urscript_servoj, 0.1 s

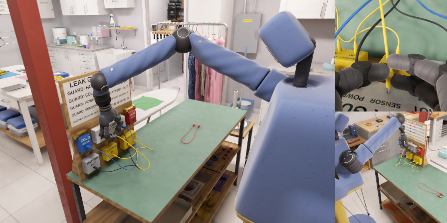R joints 116 -3 -126 74 -72 30 70, 872 77 213, 4 -19 -98, -3 98 -19, 0, tips 0 -13 159, 15 4 161, -15 10 161. Torso joints 692. Base. Camera -22 801 843, 54 -74 -40, -81 -58 -2
servoj([2.0279, -0.0592, -2.2066, 1.2896, -1.2534, 0.5210, 1.2204])
rq_move(255)
set_thumb([0.000, -0.013, 0.159])
set_index([0.015, 0.004, 0.161])
set_middle([-0.015, 0.010, 0.161])
set_torso([0.692])
set_base([0.000, 0.000, 0.0000])

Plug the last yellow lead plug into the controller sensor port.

servoj([2.0276, -0.0611, -2.2083, 1.2835, -1.2537, 0.5216, 1.2162])
set_thumb([0.000, 0.007, 0.145])
set_index([0.015, -0.013, 0.149])
set_middle([-0.015, -0.008, 0.150])
